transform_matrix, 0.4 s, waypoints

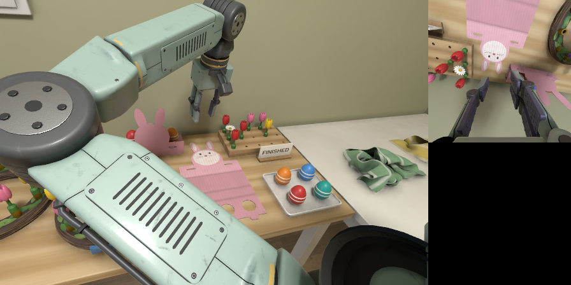R 665 -282 172, 23 -10 -97, 39 92 0, 41. Camera 311 132 455, 49 -66 -58, -77 -64 8
matrix: -0.890 0.392 0.234 0.665 0.380 0.920 -0.098 -0.282 -0.254 0.002 -0.967 0.172; gripper: 0.041

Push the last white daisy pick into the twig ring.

matrix: -0.801 0.559 0.213 0.646 0.539 0.829 -0.146 -0.397 -0.259 -0.002 -0.966 0.140
